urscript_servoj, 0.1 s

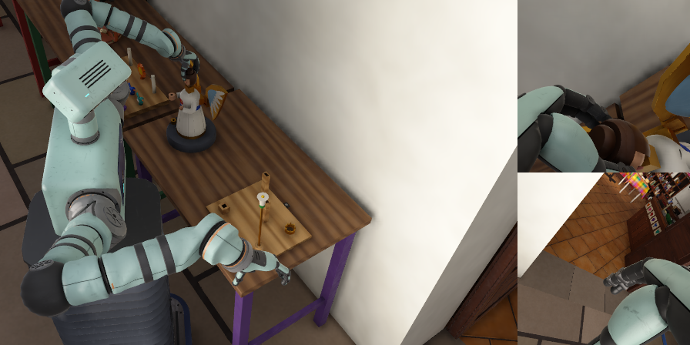R joints 42 128 -27 113 135 -67 36, 372 -424 490, 0 0 -100, 100 0 0, 81, tips 13 -10 103, 18 89 104, 3 90 105. L joints 71 131 -94 127 74 -57 93, 283 564 290, -1 2 -100, -68 -73 -1, 43, tips 13 -9 105, 21 -64 105, 5 -64 105. Torso joints 352. Base. Camera 221 -992 1433, 15 67 -73, 99 -15 6
servoj([0.7296, 2.2357, -0.4687, 1.9753, 2.3593, -1.1683, 0.6270]) # right
rq_move(0) # right
set_thumb([0.013, -0.010, 0.103]) # right
set_index([0.018, 0.089, 0.104]) # right
set_middle([0.003, 0.090, 0.105]) # right
servoj([1.2445, 2.2901, -1.6449, 2.2184, 1.2920, -0.9916, 1.6272]) # left
rq_move(120) # left
set_thumb([0.013, -0.009, 0.105]) # left
set_index([0.021, -0.064, 0.105]) # left
set_middle([0.005, -0.064, 0.105]) # left
set_torso([0.352])
set_base([0.000, 0.000, 0.0000])

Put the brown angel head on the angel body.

servoj([0.7259, 2.2340, -0.4611, 1.9751, 2.3585, -1.1722, 0.6323]) # right
servoj([1.2363, 2.2745, -1.6683, 2.2141, 1.2567, -0.9727, 1.6490]) # left
rq_move(166) # left
set_thumb([0.016, -0.046, 0.094]) # left
set_index([0.018, -0.045, 0.101]) # left
set_middle([0.005, -0.047, 0.099]) # left
